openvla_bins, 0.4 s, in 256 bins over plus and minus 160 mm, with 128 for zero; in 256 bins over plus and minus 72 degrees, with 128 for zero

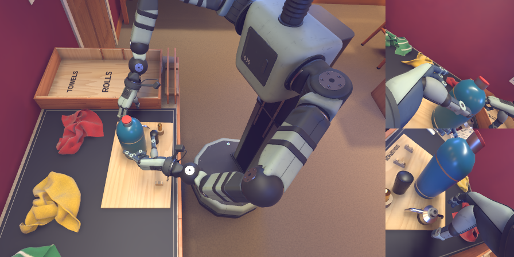R -252 -63 980, -6 56 83, -53 69 -50, 70, tips 13 -2 104, 20 80 105, 5 81 105, -8 34 56. L -181 58 811, -52 -68 51, 85 -43 29, 65, tips 13 13 102, 13 -91 103, 5 -37 66, -9 -33 57. Base. Camera 1701, 6 -55 -83

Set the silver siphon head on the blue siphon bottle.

128 128 128 128 128 128 222 128 128 128 128 128 128 128 128 128 128 128 128 128 128 128 128 128 128 255 127 138 119 131 117 120 127 74 143 127 71 150 128 128 128
